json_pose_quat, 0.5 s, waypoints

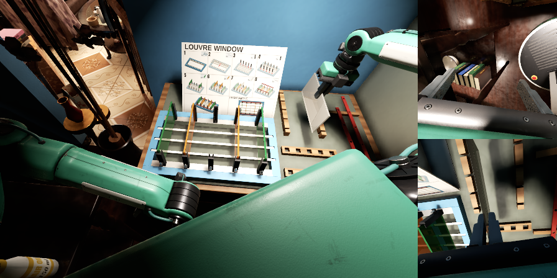R 459 -629 197, 7 12 -99, -47 -87 -14, 6. L 298 65 90, 16 46 -87, -66 -61 -44, 110. Base. Head -24 56. Camera 120 -33 712, 52 -22 -83, -40 -92 0
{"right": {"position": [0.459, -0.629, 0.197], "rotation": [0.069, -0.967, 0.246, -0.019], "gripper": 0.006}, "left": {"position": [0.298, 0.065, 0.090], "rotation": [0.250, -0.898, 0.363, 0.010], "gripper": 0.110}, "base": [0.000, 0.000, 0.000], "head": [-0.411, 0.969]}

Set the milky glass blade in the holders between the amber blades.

{"right": {"position": [0.462, -0.606, 0.244], "rotation": [0.075, -0.966, 0.248, -0.021], "gripper": 0.000}, "left": {"rotation": [0.250, -0.898, 0.362, 0.008]}, "head": [-0.419, 0.954]}
